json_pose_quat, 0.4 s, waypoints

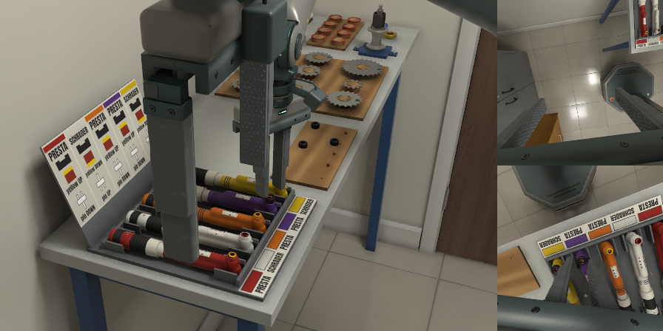R 496 9 924, 0 0 -100, 48 88 0, 27. L 360 500 1252, 0 0 -100, 0 -100 0, 128. Base. Camera 179 886 1542, 32 -79 -53, -92 -38 1
{"right": {"position": [0.496, 0.009, 0.924], "rotation": [0.001, 0.247, 0.969, 0.000], "gripper": 0.027}, "left": {"position": [0.360, 0.500, 1.252], "rotation": [0.001, 1.000, 0.000, -0.001], "gripper": 0.128}, "base": [0.000, 0.000, 0.000]}

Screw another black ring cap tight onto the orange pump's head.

{"right": {"position": [0.500, -0.046, 0.932], "rotation": [0.000, 0.010, 1.000, -0.001]}, "left": {"rotation": [0.000, 1.000, 0.000, -0.001]}}
